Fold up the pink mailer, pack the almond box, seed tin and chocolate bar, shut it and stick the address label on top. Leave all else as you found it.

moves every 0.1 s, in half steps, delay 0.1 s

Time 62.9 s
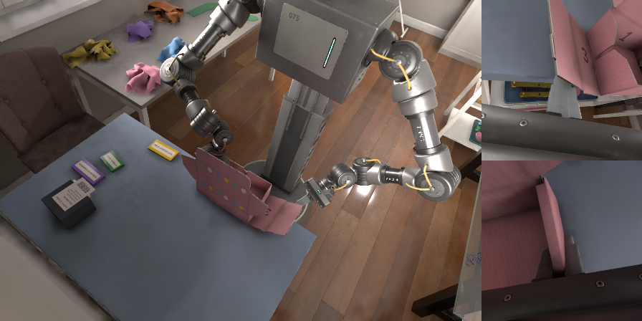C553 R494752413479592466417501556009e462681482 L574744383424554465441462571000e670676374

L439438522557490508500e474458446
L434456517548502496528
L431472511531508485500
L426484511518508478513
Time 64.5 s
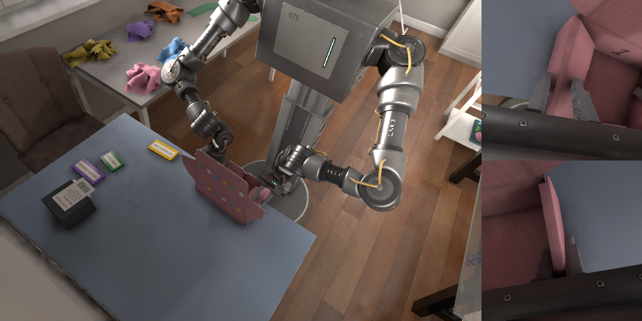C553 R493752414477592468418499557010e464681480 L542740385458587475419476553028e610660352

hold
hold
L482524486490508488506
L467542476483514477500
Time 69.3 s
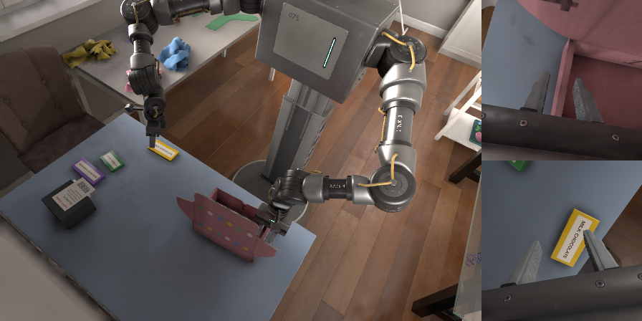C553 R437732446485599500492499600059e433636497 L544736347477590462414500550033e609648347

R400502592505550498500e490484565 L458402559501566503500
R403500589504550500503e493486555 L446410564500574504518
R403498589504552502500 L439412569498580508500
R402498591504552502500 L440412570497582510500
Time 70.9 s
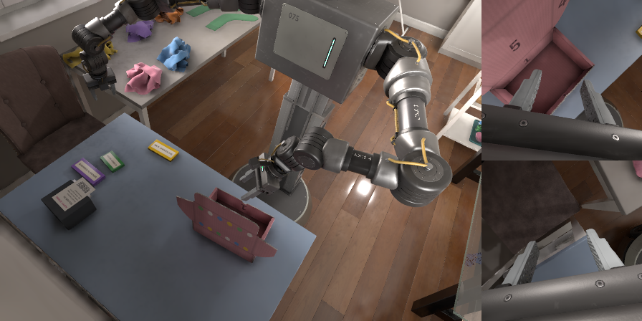C553 R380731501488598517583500556067e431634520 L524700372445584497495500600055e612628341

hold
R501500503
hold
hold
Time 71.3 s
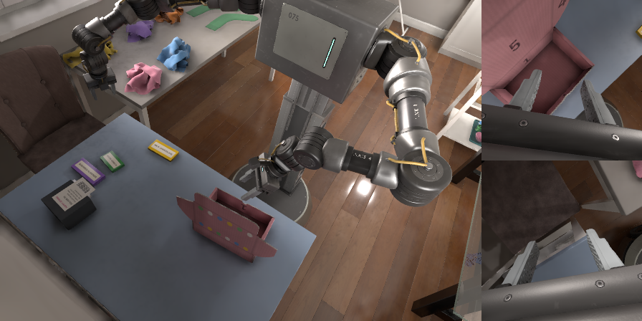C553 R380731502488598517583500556067e431634520 L523700373445584497495500600055e612628341

hold
B502500504
B507500517
B514500535
R500500491 L501504494 B521501552
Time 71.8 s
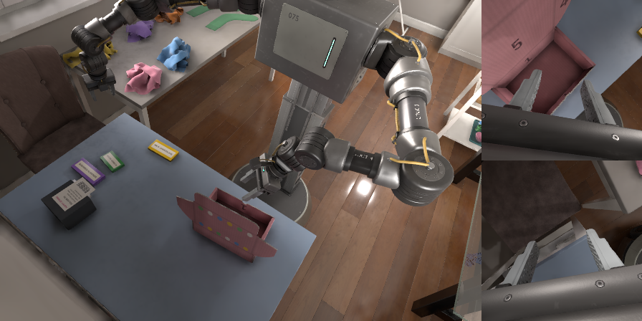C553 R379731498488598517582500558067e430634517 L525699371445584496493501600055e614628340

R501500487 L503504490 B525501561
B527502566
L504500498 B526502563
R502496504500498500500 B523501556
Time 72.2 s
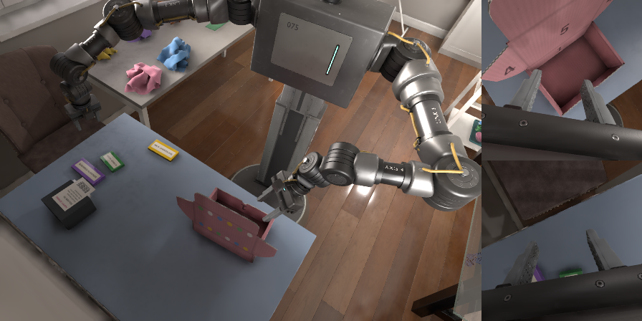C553 R375731453485598515571500571067e422634481 L540700353447584487477500597055e633628339

B517501540
R499500507 L497498506 B510500524
hold
R497500508
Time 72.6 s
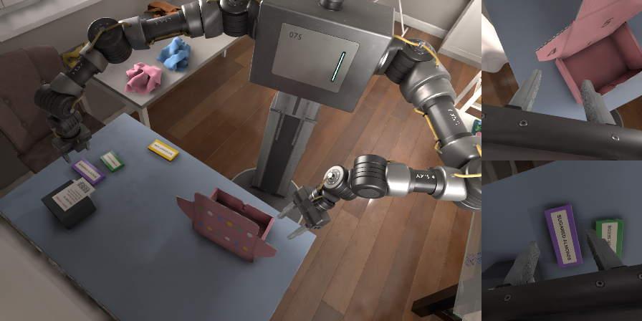C553 R377731419483598513560499580067e420634454 L554700342449584481464500593055e648628340

hold
R500498503
L500502497
R501500499500502500500
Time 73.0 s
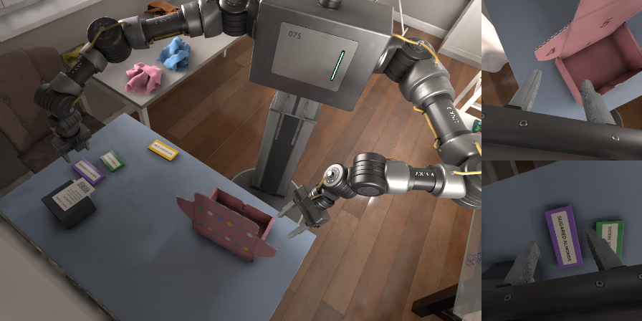C553 R377731421483598513561500580067e420634455 L553700343449584480464500593055e648628340

R500500500
L500498503
hold
hold
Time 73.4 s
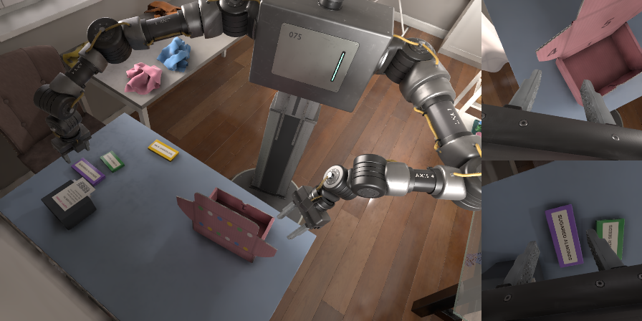C553 R377731420484598513561500579067e420634454 L553700343449584480464500593055e648628340

hold
R520538486
R536576474500498500500
R540598472
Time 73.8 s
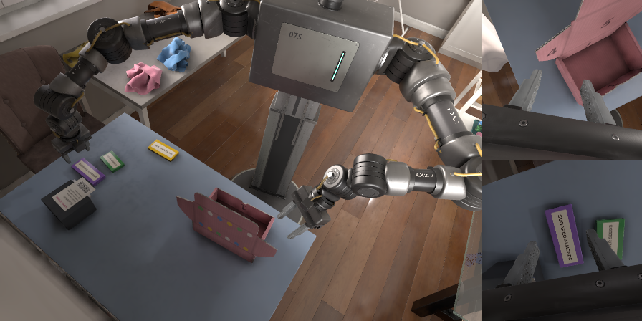C553 R377732420484598513561500579067e420635454 L553700343449584480464500593055e648628340

R523586481500498500497
R511570492
R504552499
R501532501499500501497
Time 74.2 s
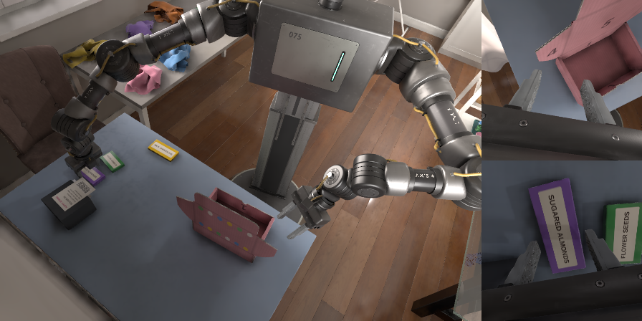C553 R383750416484598513560499580064e426646446 L553700342449584480464500593055e648628340

R500514500
R500504500500500500497
R499500499500500500500
R500500500500500500497
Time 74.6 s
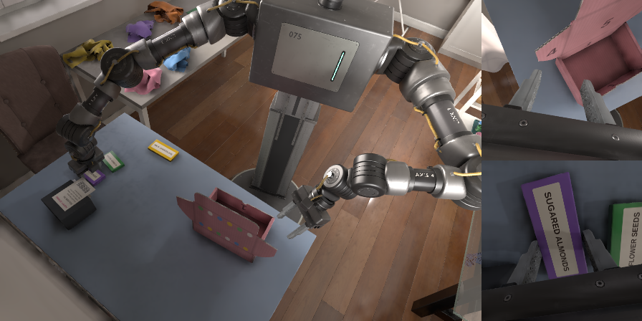C553 R383754416483598513560500580058e428650444 L553700343449584480464500593055e648628340

hold
R500500500500500500497
hold
hold
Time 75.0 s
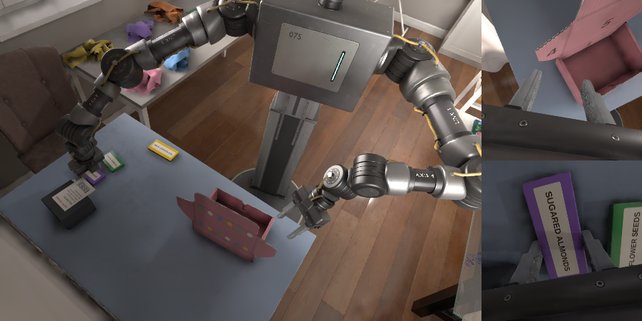C553 R383754416484598513560500580055e428650444 L553700343449584480464500593055e648628340

hold
R527466488503490497500
R556434474504480493500
R587422460506470489500
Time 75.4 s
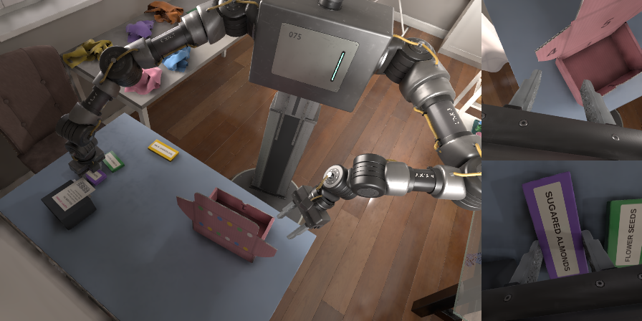C553 R386751414484598513557498582054e427649445 L553700342449584480464500593055e648628340

R607436458509466486500
R621448455507464487500e493464487
R624454458506466489500e497472483
R626458464504468490500e500480483
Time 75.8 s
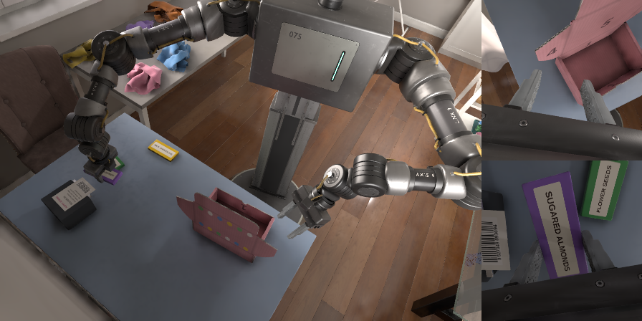C553 R406739406488598514538491592054e423639447 L554700343449584480464500593055e648628340

R628462465502468493500e505480473
R631466471502470493500e508468462
R632470472500470492500e512458449
R632474472503472492500e522462434
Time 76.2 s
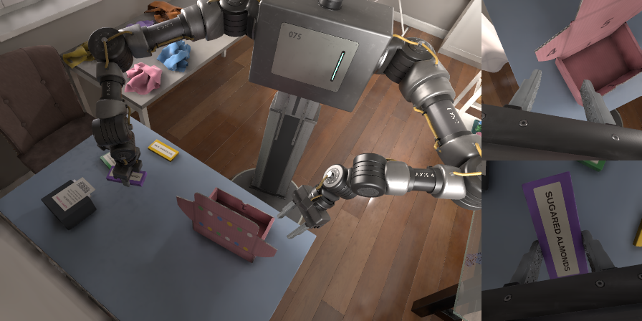C553 R430732400490599513517489598054e423634442 L553700343449584480464500593055e648628340

R633476471504472490500e532464421
R632476470509474492500e545466409
R631472468511476492500e558468399
R628468468510480496500e568464398
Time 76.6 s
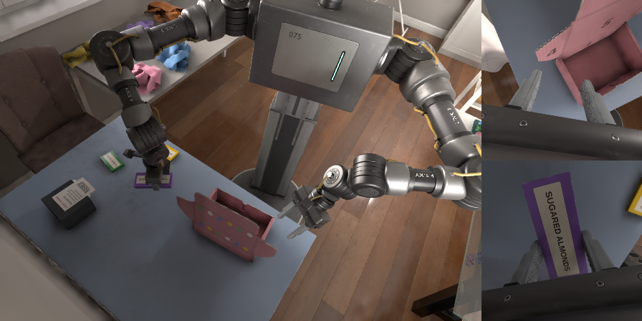C553 R455727394493599514499485599054e429627428 L553700343449584480464500593055e648628340

R626464470509480497500e575466402
R626464472503480500500e578474411
R626468472499476501500e588468412
R624478469493468501500e593470421
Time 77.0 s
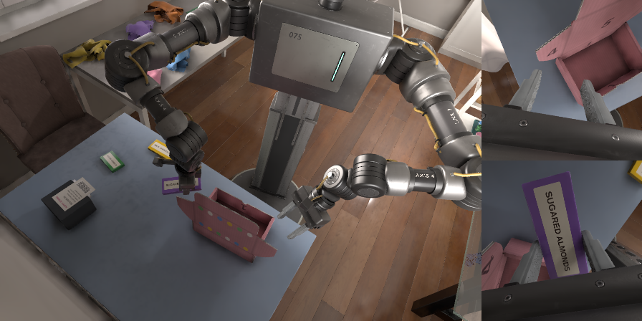C553 R480721388492598517485481597054e443621409 L554700343449584480464500593055e648628340

R624490461489458500500e599482427
R622510451484446498500e604506432
R618524444482438498500
R616532435480432500500
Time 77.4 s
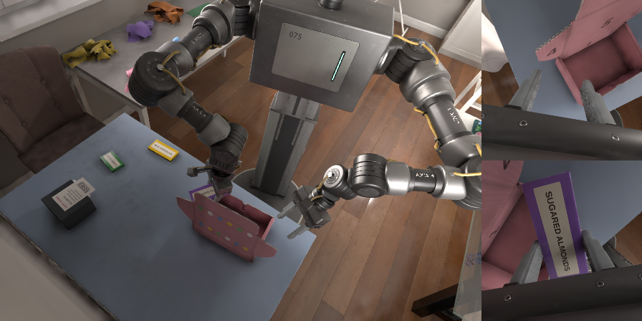C553 R504720380488599507456489589054e462618394 L554700343449584480464500593055e648628340

R614540434479428501500
R614544431480426503500
R604540438480432503500
R570526457486454503500
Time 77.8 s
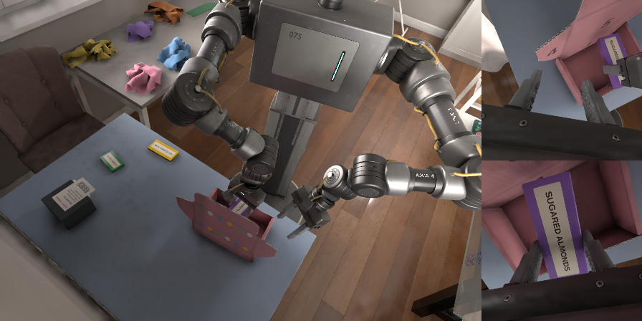C553 R526728367488599488420498560054e483624386 L553700343449584480464500593055e648628340

R530512482
R501500496497496500500
hold
hold
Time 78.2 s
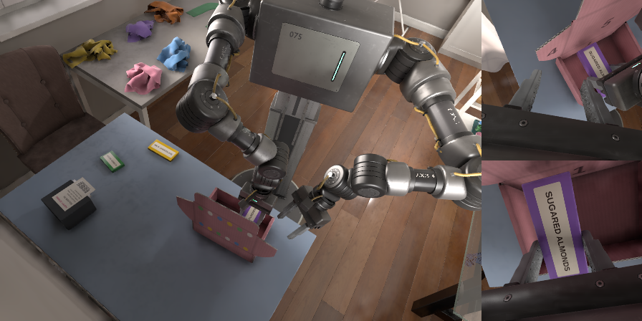C553 R533730364490598482412500548054e491627384 L554700343449584480464500593055e648628340

R497544494
R495586489
R493602493
R496584496
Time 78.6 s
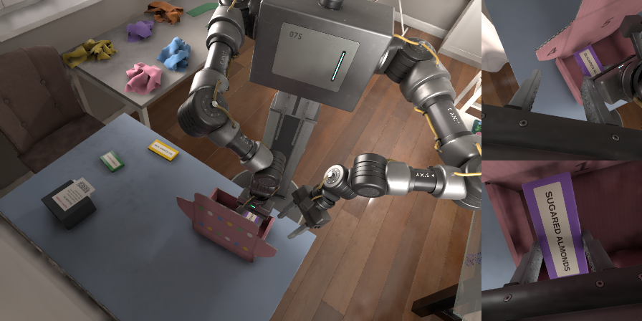C553 R532740362490598482412500548054e492633385 L554700343449584480464500593055e648628340

R499564501
R501546501499500499513
R499526501e500530508
R499510501500500500500
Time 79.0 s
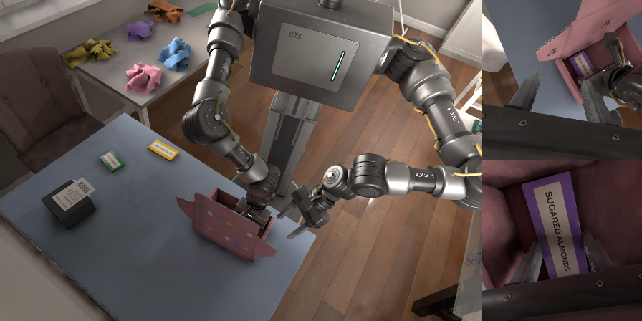C553 R532752362490598482412500548056e494643387 L553700343449584480464500593055e648628340

hold
R500500500
hold
hold
hold
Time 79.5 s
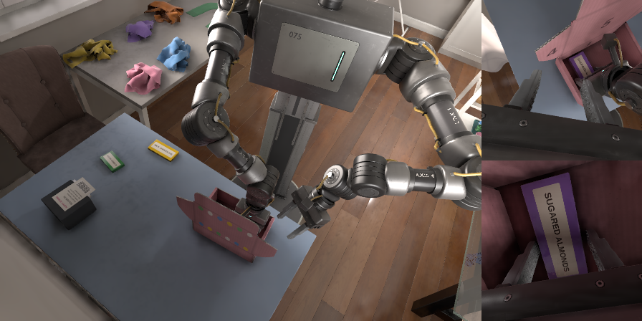C553 R532753362490598482412500548067e493645387 L553700343449584480464500593055e648628340

R501450501
R500400506
R491374511500496500500
R477386525500490500500
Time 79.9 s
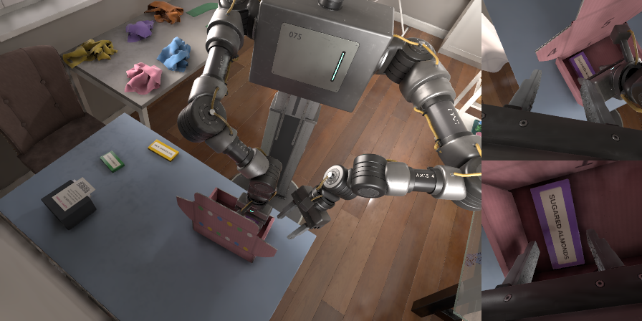C553 R532742363490598482412500548067e491639386 L553700342449584480464500593055e648628340

R440424539499478499500
R406464549499470496500e382458536
R384490562502468493500e360474557
R384496570503472492500e359482573
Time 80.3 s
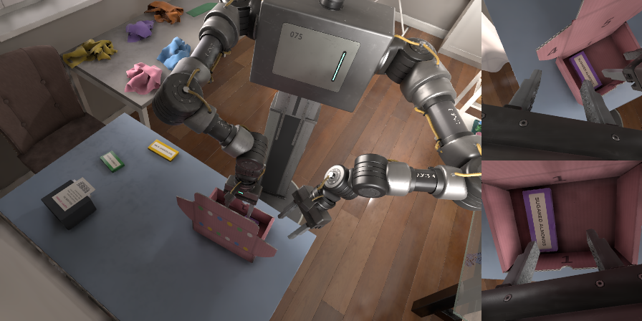C553 R519729370495598480406502534067e476627388 L554700343449584480464500593055e648628340

R387502570506480492500e363492585
R387508565509484494500e373502596
R382512556510484496500e382512608
R378514552511480497500e394508611
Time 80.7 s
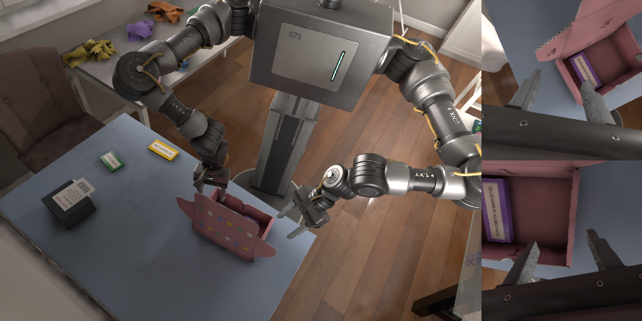C553 R497729383502599483402505520067e449625404 L553700343449584480464500593055e648628340

R375512546510472499500
R375510546508466500500e422504612
R376504547503460500500
R378502552501456499500
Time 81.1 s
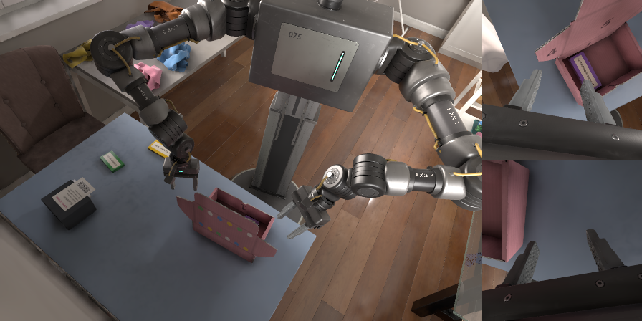C553 R473732392505599490400506502067e430625426 L553700343449584480464500593055e648628340

R380498552497454497500
R380498555494454497500e458496618
R380500557494460497500
R382502562494464497500
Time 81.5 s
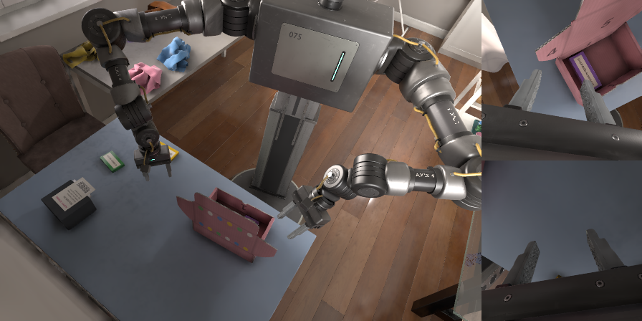C553 R449731403510599490404507472067e420624449 L553700343449584480464500593055e648628340

R384502562494468500500
R386500563494470500500e490500588
R386500563493470501500e493500573
R384498565493468501500
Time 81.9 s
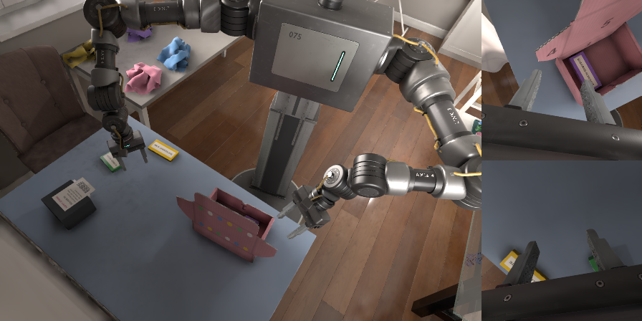C553 R426732415514598489412507452067e416623468 L553700343449584480464500593055e648628340

R386496563489462503500
R392494560487460504500
R429496541491472506500
R469498516496486504500
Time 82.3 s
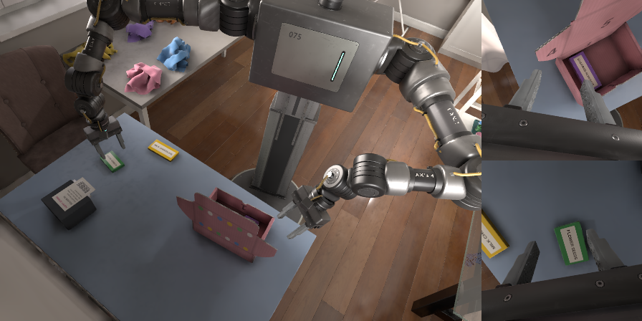C553 R405731427515598485426501432067e416622479 L553700343449584480464500593055e648628340

R497498500
hold
hold
hold
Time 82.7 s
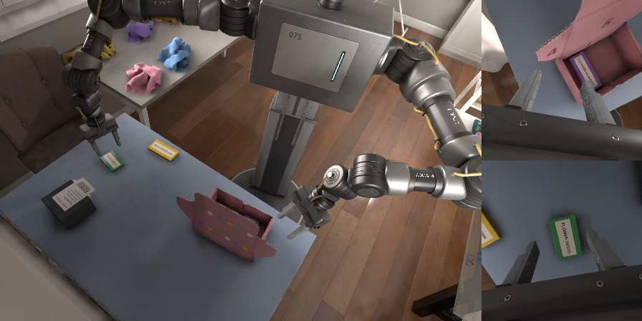C553 R403731428514598485429500430067e416622481 L554700342449584480464500593055e648628340

R483538517
R468576531
R470598535
R480590522500500500497
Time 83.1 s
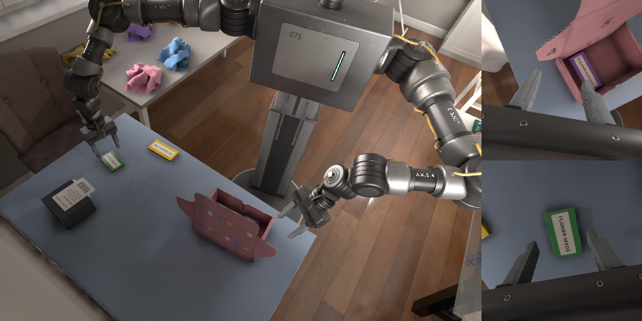C553 R399740431514598485429500430067e416625478 L554700343449584480464500593055e648628340

R491570511
R497550503500502500500
R500530500500502500497
R501516499
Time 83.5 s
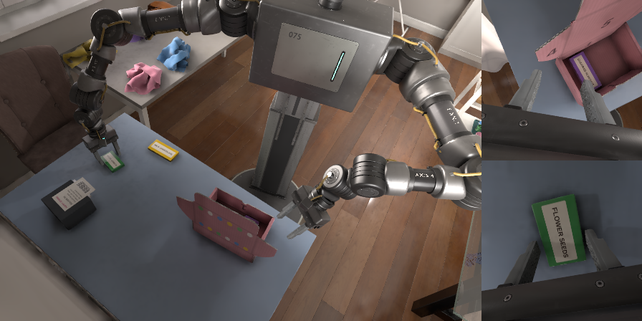C553 R398753433515598485428500430061e417634472 L553700343449584480464500593055e648628340

R500504500500500500497
hold
R500500503500500500497
hold
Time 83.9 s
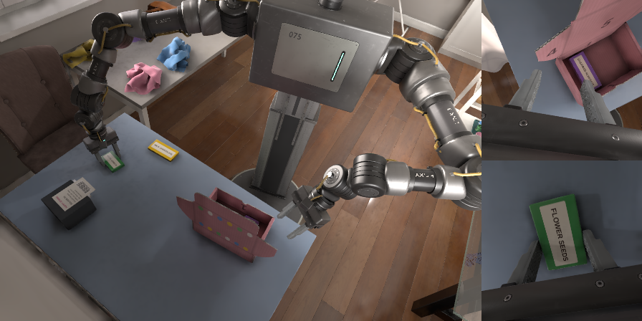C553 R398754433515598485428501430055e418636471 L553700343449584480464500593055e648628340

R500498500500500500497
hold
hold
hold
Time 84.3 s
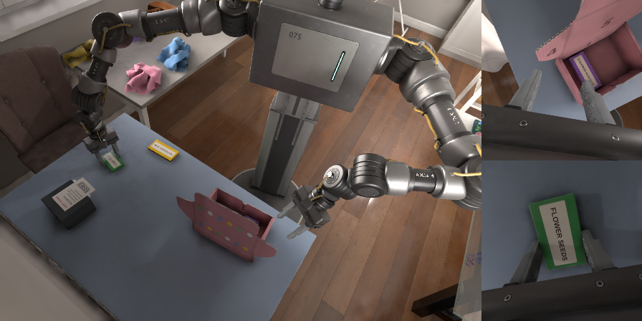C553 R398754433515598485428501430055e418636471 L553700343449584480464500593055e648628340

R527470482508512500500
R557442461517526500500
R590436441524536502500
R609452437525540503500e499474453
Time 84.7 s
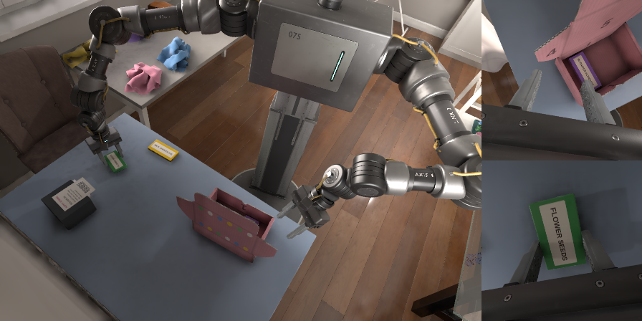C553 R404747429514599490421505439055e417632471 L553700343449584480464500593055e648628340

R620470434521540505500
R625476437515538504500
R628482443513534504500
R630484447508532506500
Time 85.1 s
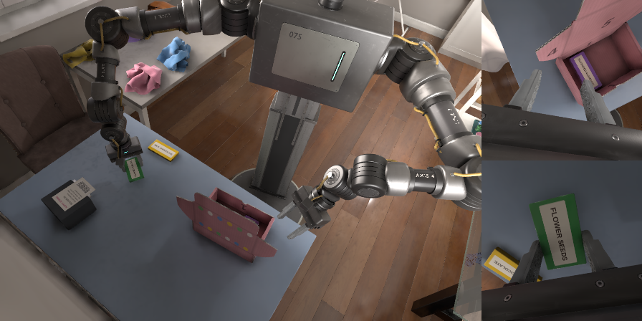C553 R427741416509600500408509462055e417629462 L553700342449584480464500593055e648628340

R632484450506534509500
R632480450503538511500e528508409
R627470447501540516500
R620460443498540518500
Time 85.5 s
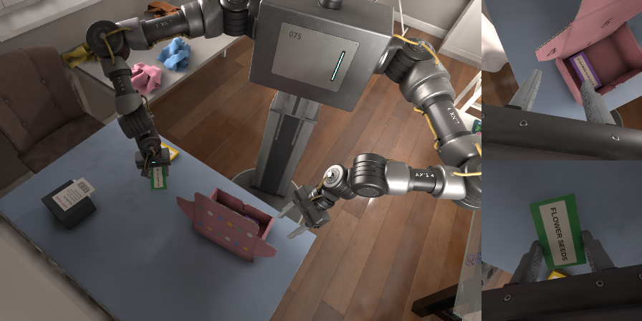C553 R453738407503600502401503485055e421631447 L553700343449584480464500593055e648628340

R617454440498536518500
R617452440496534515500
R621456438491532511500e590484371
R624464438487532507500e600470376
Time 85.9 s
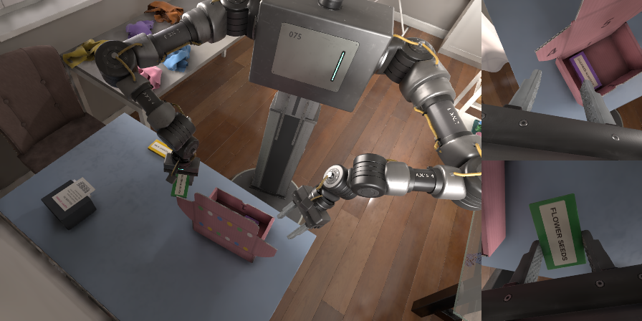C553 R475729395492600500401492508055e433631423 L553700343449584480464500593055e648628340

R627480438484532504500e606486389
R627496436480536500500e608492404
R624518430475542494500e612510420
R611530428472544491500
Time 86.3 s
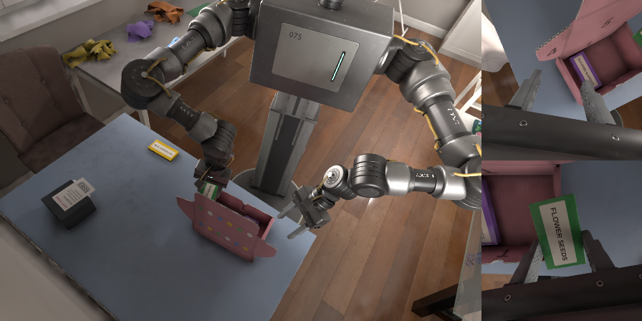C553 R500726382489599491405492531055e453628401 L554700343449584480464500593055e648628340

R573526452480530494500
R530512479490514496500
R503502497
hold
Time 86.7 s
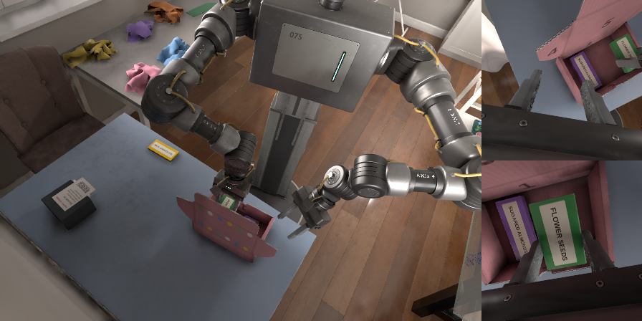C553 R512730374490598482412500548055e467632393 L554700342449584480464500593055e648628340

R499498501500500500500
hold
hold
R497544494
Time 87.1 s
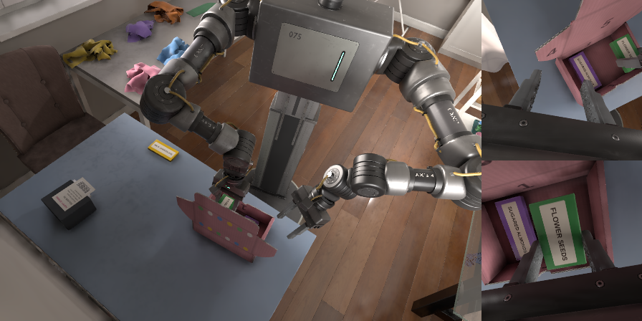C553 R512730374490598482412500548055e466632394 L553700343449584480464500593055e648628340

R494586491
R493604496
R496586499
R500564500e511540509
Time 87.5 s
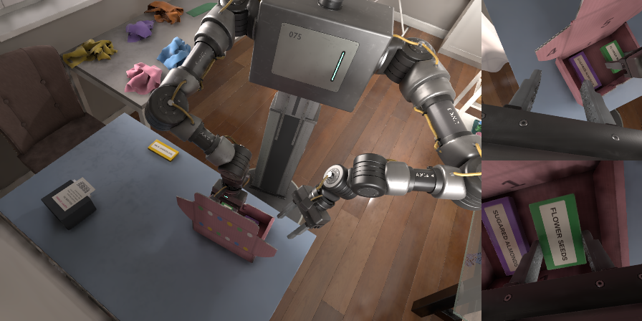C553 R511745373490598482412500548055e467642395 L553700343449584480464500593055e648628340

R501548501500500500513
R500526500
hold
hold
